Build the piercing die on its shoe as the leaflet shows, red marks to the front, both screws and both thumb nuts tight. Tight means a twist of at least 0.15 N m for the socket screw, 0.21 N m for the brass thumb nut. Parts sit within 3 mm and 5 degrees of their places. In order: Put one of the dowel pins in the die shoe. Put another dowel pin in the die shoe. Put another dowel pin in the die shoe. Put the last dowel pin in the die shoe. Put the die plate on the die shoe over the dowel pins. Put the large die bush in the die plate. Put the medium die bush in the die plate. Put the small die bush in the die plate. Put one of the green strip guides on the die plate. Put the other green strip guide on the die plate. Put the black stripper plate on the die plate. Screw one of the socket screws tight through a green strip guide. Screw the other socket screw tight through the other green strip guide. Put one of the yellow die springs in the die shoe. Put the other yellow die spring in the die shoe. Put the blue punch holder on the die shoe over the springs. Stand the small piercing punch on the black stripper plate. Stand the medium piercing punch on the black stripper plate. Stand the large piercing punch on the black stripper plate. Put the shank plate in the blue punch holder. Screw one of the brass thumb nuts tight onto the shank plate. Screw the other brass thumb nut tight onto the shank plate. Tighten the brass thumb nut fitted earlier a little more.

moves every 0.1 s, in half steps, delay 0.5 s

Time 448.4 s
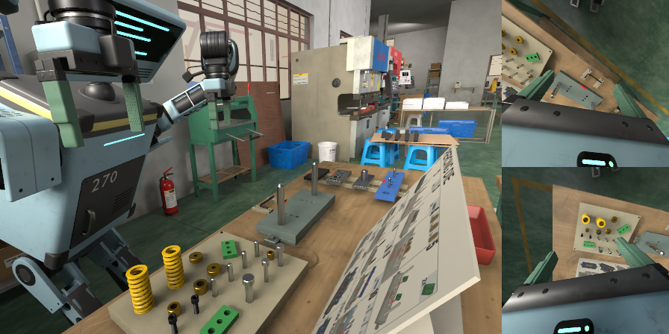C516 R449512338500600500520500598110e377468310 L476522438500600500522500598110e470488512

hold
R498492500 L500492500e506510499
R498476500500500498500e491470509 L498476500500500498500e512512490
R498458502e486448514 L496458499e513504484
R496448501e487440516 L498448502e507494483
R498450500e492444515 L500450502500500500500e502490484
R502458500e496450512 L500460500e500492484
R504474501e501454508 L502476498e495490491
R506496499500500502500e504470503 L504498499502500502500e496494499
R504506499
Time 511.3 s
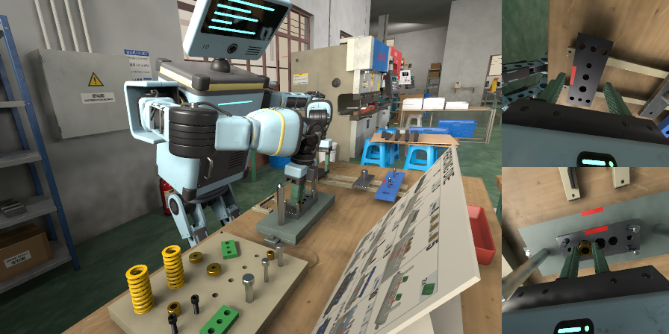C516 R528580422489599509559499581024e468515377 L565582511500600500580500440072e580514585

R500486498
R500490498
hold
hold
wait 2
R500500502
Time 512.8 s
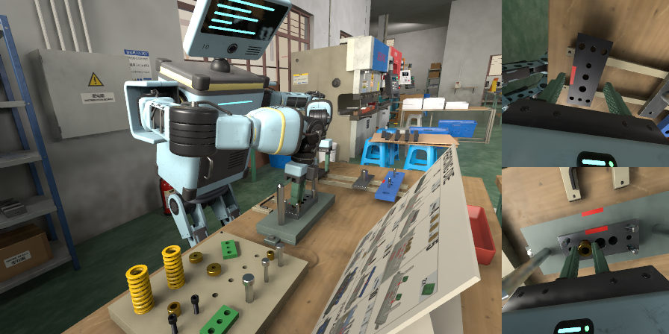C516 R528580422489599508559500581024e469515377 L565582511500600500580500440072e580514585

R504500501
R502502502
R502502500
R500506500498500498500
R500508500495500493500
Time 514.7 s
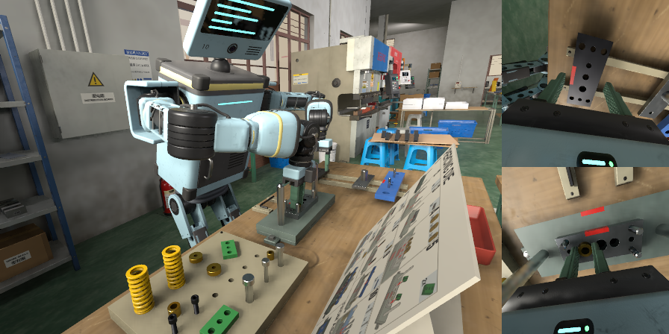C516 R528582422493600506559500581024e468516377 L565582511500600500580500440072e580514585

R498456498
R497432495
R493414491498500500500
R483408481
R472412468
R459436447
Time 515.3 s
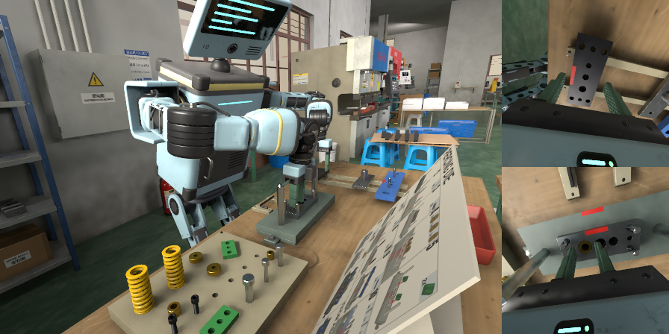C516 R528579422493600506559499581034e468515377 L565582511500600500580500440072e580514585

R447462432498500500500e426476469
R439484422
R437494422498500498500
R437500420
R437500418
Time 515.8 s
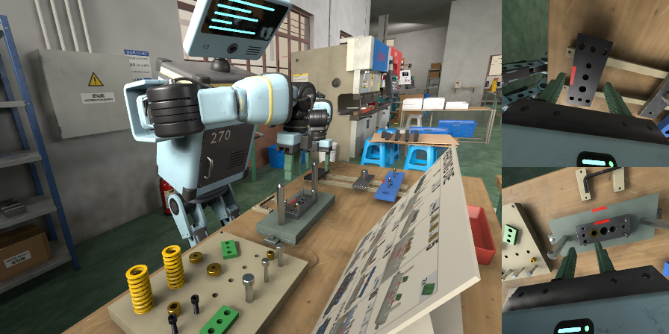C516 R523556416494600505559500581034e462505374 L565582511500600500580500440072e580514585

R437500420498500500500e412500491
R437500420e414500495
R439500420498500498500e421506500
R439502420e422506505
R437502420498500498500e426502509
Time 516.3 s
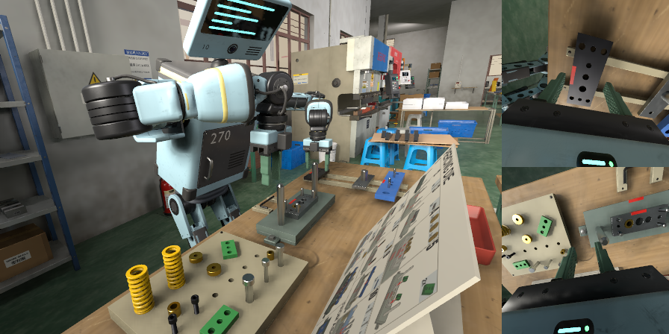C516 R506553394495600504559500581034e439503366 L565582511500600500580500440072e580514585

R437506418
R439510420498500500500
R439514420
R439520420498500498500
R441526422498500498500
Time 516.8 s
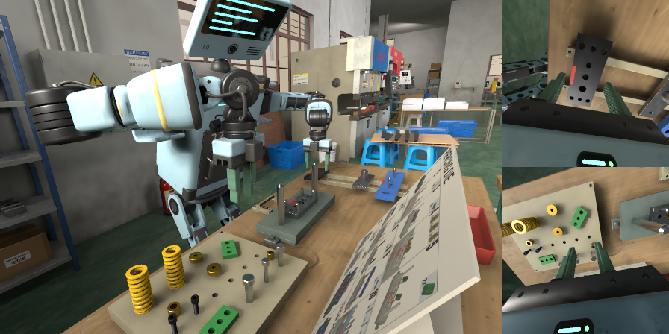C516 R491553374497600502559500581034e416504365 L565582511500600500580500440072e580514585

R444536427496500497500
R449550434
R463564448
R477570466e493508503
R488558484
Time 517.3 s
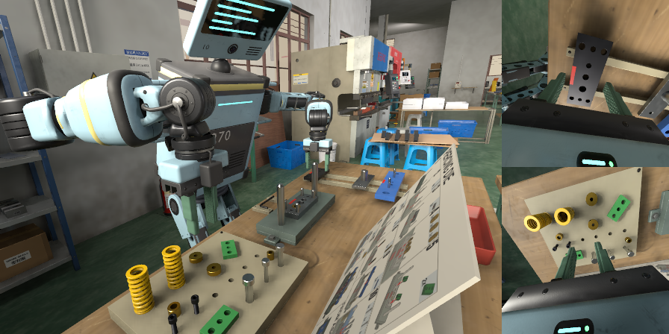C516 R471557350499600501559500581034e399506369 L565582511500600500580500440072e580514585

R497540495
R500526500
R502510500
R502502500
hold
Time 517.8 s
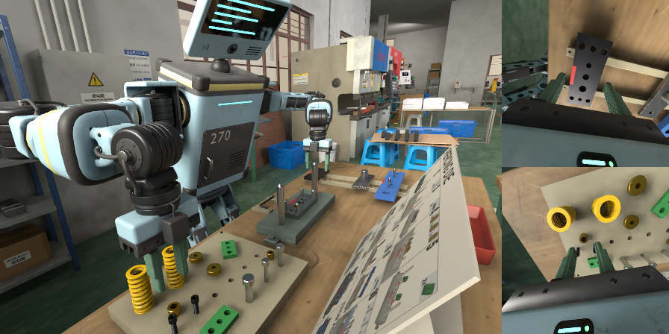C516 R461573335499600500559500581034e393510371 L565582511500600500580500440072e580514585

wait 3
R498516500
R498532500
R498534500500500498500
R500526498
R500518500
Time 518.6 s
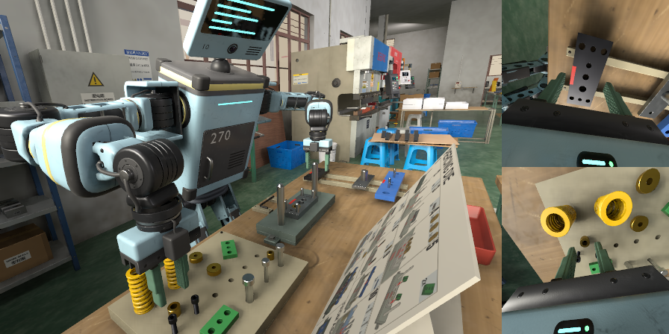C516 R460577335499600500559501581034e393511371 L565582511500600500580500440072e580514585

R500508500
R500502500
hold
R500500500500500500465
hold
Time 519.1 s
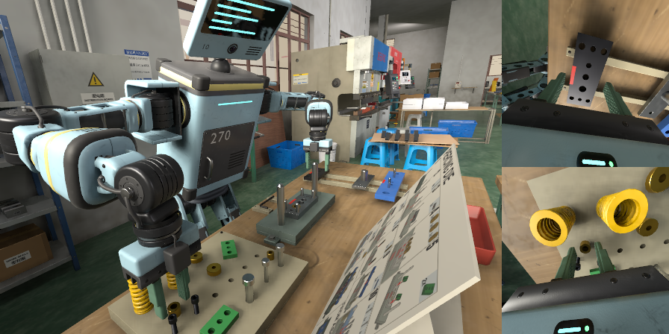C516 R460583335500600500559500581034e393512371 L565582511500600500580500440072e580514585

hold
hold
hold
hold
R500478502
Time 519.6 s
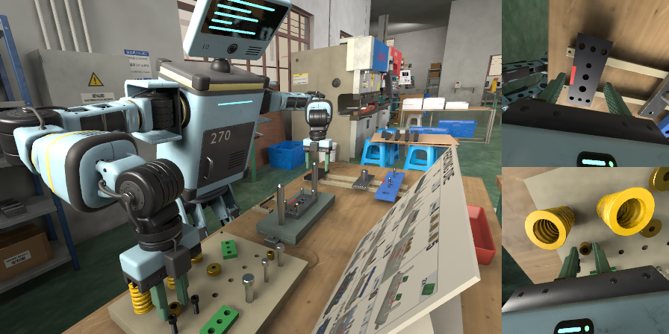C516 R460585335500600500559500581020e394513371 L565582511500600500580500440072e580514585

R501452504
R508428511
R517412523500500502500
R528412541502500502500
R540422556502500502500e522478491
R551436566501500504500e530478488
R558448575e541484486
